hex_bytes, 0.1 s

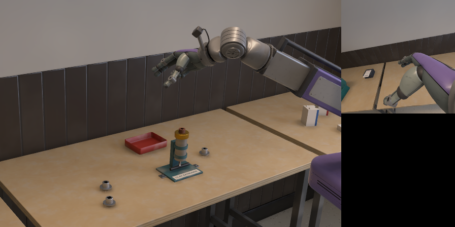R 0 474 1462, -70 68 -22, -29 0 96, 93, tips 15 -10 122, 23 103 119, 6 105 123, -9 31 78, -19 33 71. Base. Camera 986, 2 37 93, 100 -5 0

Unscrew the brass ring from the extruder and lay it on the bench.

6829D88D38126C274A000800800800800800800800800800800800800800800800800800800
